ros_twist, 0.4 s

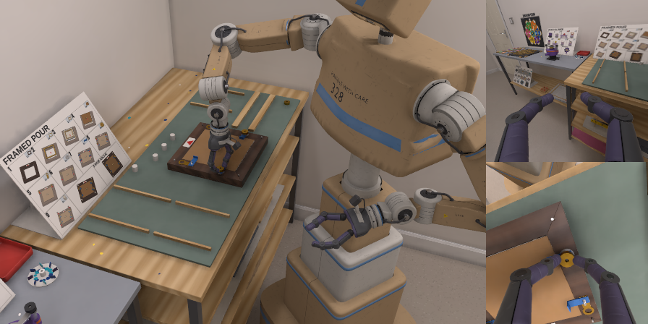R 349 -323 861, 0 0 -100, 95 30 0, 17, tips 0 -17 145, 0 17 146. L 331 180 969, 90 -33 -27, -35 -94 0, 42, tips 0 30 146, 0 -29 147. Base. Camera 968 905 1937, -40 -69 -61, -87 50 1

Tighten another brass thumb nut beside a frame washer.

right_twist: {linear: {x: 0.000, y: 0.000, z: 0.002}, angular: {x: 0.00, y: 0.00, z: 0.00}}
right_gripper: {position: 0.022}
right_thumb: {thumb_x: 0.000, thumb_y: -0.080, thumb_z: 0.039}
right_index: {index_x: 0.000, index_y: 0.105, index_z: 0.059}
left_twist: {linear: {x: 0.000, y: 0.000, z: 0.000}, angular: {x: 0.00, y: 0.00, z: 0.00}}
left_gripper: {position: 0.042}
left_thumb: {thumb_x: 0.000, thumb_y: 0.000, thumb_z: 0.000}
left_index: {index_x: 0.000, index_y: 0.000, index_z: 0.000}
cmd_vel: {linear: {x: 0.000, y: 0.000}, angular: {z: 0.000}}
